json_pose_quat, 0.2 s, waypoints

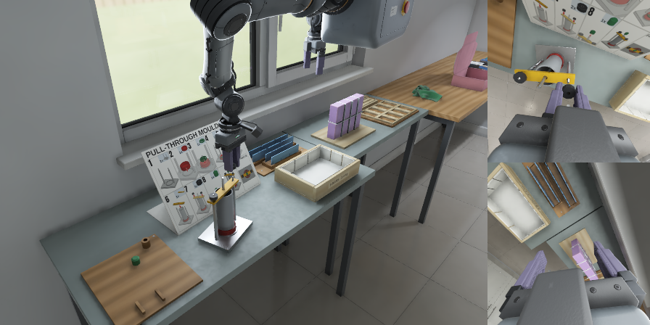R 289 -224 375, 0 0 -100, 86 -50 0, 94. L 201 422 229, 0 0 -100, 6 -100 0, 25. Base. Camera -437 1136 799, 55 -66 -51, -78 -63 -2
{"right": {"position": [0.289, -0.224, 0.375], "rotation": [0.001, 0.867, 0.498, 0.001], "gripper": 0.094}, "left": {"position": [0.201, 0.422, 0.229], "rotation": [0.001, 1.000, 0.030, -0.001], "gripper": 0.025}, "base": [0.000, 0.000, 0.000]}

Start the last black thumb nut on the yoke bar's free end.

{"left": {"position": [0.201, 0.424, 0.227], "rotation": [0.000, 1.000, 0.031, -0.001], "gripper": 0.016}, "base": [0.000, 0.000, 0.001]}
